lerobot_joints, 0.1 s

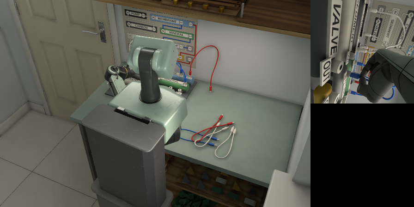R joints -53 48 56 -70 -83 3, 678 409 118, 40 -80 -44, 91 42 7, 0, tips 21 45 130, 25 63 131, 8 55 75, -13 52 68. Torso joints 532. Base. Camera -626 -442 1249, 64 42 -65, 51 -86 -4
{"j1.pos": -53.3, "j2.pos": 48.0, "j3.pos": 55.5, "j4.pos": -69.6, "j5.pos": -82.8, "j6.pos": 2.7, "grip.pos": 0, "thumb_x.pos": 20.9, "thumb_y.pos": 45.3, "thumb_z.pos": 129.5, "index_x.pos": 25.0, "index_y.pos": 62.7, "index_z.pos": 131.3, "middle_x.pos": 7.8, "middle_y.pos": 54.6, "middle_z.pos": 75.3, "ring_x.pos": -13.5, "ring_y.pos": 52.1, "ring_z.pos": 67.6, "t1.pos": 531.7, "forward.pos": 0.0, "left.pos": 0.0, "turn_left.pos": 0.0}

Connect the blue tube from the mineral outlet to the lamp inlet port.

{"j1.pos": -53.1, "j2.pos": 48.0, "j3.pos": 53.3, "j4.pos": -69.4, "j5.pos": -82.2, "j6.pos": 3.8, "grip.pos": 0, "thumb_x.pos": 26.7, "thumb_y.pos": 70.5, "thumb_z.pos": 113.3, "index_x.pos": 30.3, "index_y.pos": 39.8, "index_z.pos": 112.9, "middle_x.pos": 7.8, "middle_y.pos": 54.6, "middle_z.pos": 75.3, "ring_x.pos": -13.5, "ring_y.pos": 51.5, "ring_z.pos": 67.5, "t1.pos": 530.7, "forward.pos": 0.0, "left.pos": 0.0, "turn_left.pos": 0.0}
